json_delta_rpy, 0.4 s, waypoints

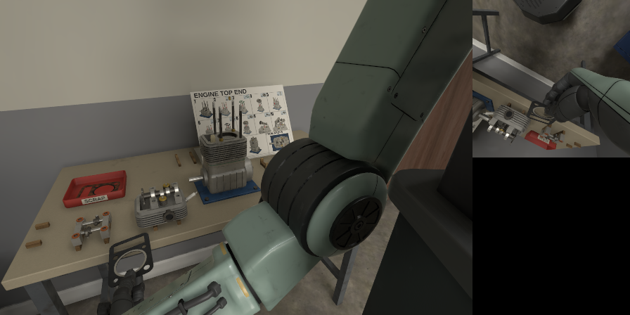R 91 462 784, 97 26 -1, -1 0 -100, 0, tips 20 49 148, 31 62 150, 11 64 149, -14 52 67. Base. Camera -214 221 1218, 89 7 -45, 8 -100 -1

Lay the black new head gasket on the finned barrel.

{"arm": {"position": {"x": 0.8, "y": -0.9, "z": 8.4}, "rotation": {"roll": 0.0, "pitch": -0.4, "yaw": -0.2}, "thumb": {"thumb_x": 4.9, "thumb_y": 34.0, "thumb_z": -17.0}, "index": {"index_x": -4.9, "index_y": -16.4, "index_z": -7.6}, "middle": {"middle_x": -5.0, "middle_y": -17.0, "middle_z": -9.0}, "ring": {"ring_x": 0.0, "ring_y": -0.7, "ring_z": 0.3}}}
